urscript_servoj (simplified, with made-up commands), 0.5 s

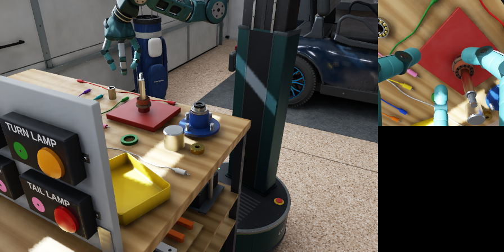R joints 13 18 94 -30 -84 -135, 499 -157 994, 0 -1 -100, -46 89 -1, 56, tips 0 -36 153, 32 18 153, -31 18 152. Torso joints 835. Base. Camera 1040 665 1308, -63 -61 -49, -70 72 0
servoj([0.2348, 0.3207, 1.6402, -0.5193, -1.4677, -2.3588])
rq_move(158)
set_thumb([0.000, -0.036, 0.153])
set_index([0.032, 0.018, 0.153])
set_middle([-0.031, 0.018, 0.152])
set_torso([0.835])
set_base([0.000, 0.000, 0.0000])

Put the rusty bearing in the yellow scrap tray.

servoj([0.0622, 0.2762, 1.8199, -0.5098, -1.5954, -2.4307])
set_middle([-0.032, 0.018, 0.152])
set_base([0.000, 0.000, -0.0004])
